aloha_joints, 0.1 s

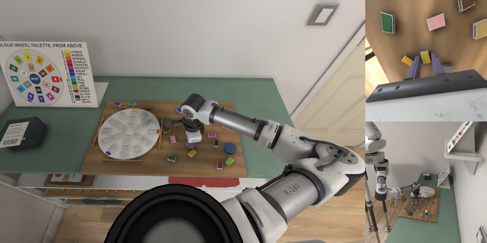R joints 78 82 -104 126 76 -83 -43, 604 -86 34, 0 1 -100, 100 6 0, 27. Torso joints 684. Base. Head -7 53. Camera 244 -9 667, 60 -7 -80, -12 -99 0
[1.354, 1.436, -1.817, 2.200, 1.319, -1.448, -0.753, 0.25, 0.684, 0.000, 0.000, 0.000, -0.121, 0.926]

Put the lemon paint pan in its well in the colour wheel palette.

[1.354, 1.436, -1.817, 2.200, 1.319, -1.448, -0.753, 0.00, 0.684, 0.000, 0.000, 0.000, -0.120, 0.926]
